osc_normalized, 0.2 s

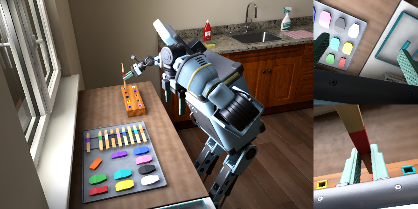R 308 -655 169, 86 -16 -49, -19 -98 0, 17. L 353 238 385, 0 0 -100, 0 100 0, 110. Base. Camera 769 1112 903, -32 -82 -47, -92 39 -6

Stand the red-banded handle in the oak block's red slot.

[-0.010, -0.018, -0.063, 0.000, 0.000, 0.000, 1.00, 0.000, 0.000, 0.000, 0.000, 0.000, 0.000, -1.00, 0.000, 0.000, 0.000]
